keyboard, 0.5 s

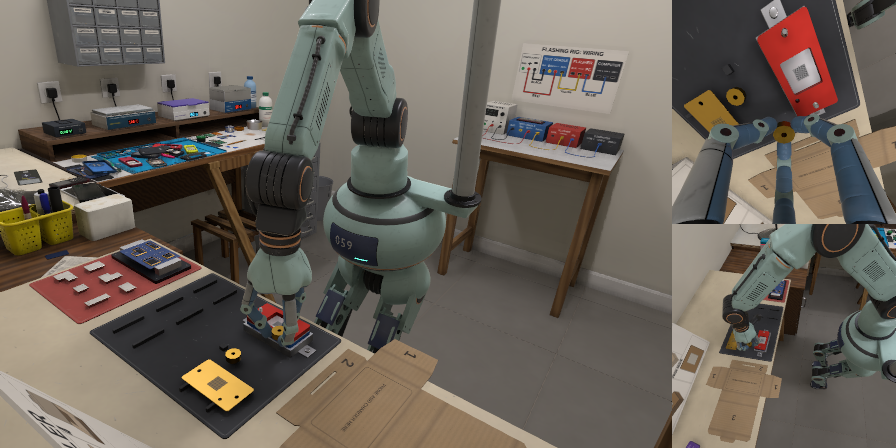R -64 453 585, 0 100 0, 100 0 -7, 20, tips 0 -18 146, 16 9 146, -16 9 146. Base. Camera 514, 2 41 91, 100 -6 0

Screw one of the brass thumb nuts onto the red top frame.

> d10 w14 q20 x15
